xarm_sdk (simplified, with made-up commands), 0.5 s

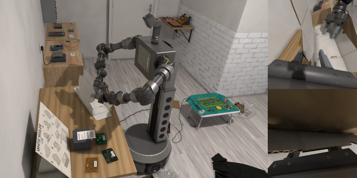R 526 -110 18, 51 50 -70, -70 71 0, 70. L 565 91 133, 36 -83 -44, -81 -5 -58, 46. Base. Camera 927 1505 1139, -37 -76 -53, -92 39 8
right.set_servo_cartesian([526.4, -110.1, 18.1, -179.9, 45.3, -135.4])
right.set_gripper_position(540)
left.set_servo_cartesian([564.7, 90.5, 132.9, -127.0, -43.4, -129.1])
left.set_gripper_position(356)
base.move(0.0, 0.0, 0.0)

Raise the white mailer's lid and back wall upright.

right.set_servo_cartesian([524.8, -111.6, 6.3, -179.9, 43.8, -135.6])
right.set_gripper_position(541)
left.set_servo_cartesian([603.6, 155.6, 152.2, -125.6, -34.4, -136.0])
left.set_gripper_position(271)
base.move(0.1, 0.0, 0.0)
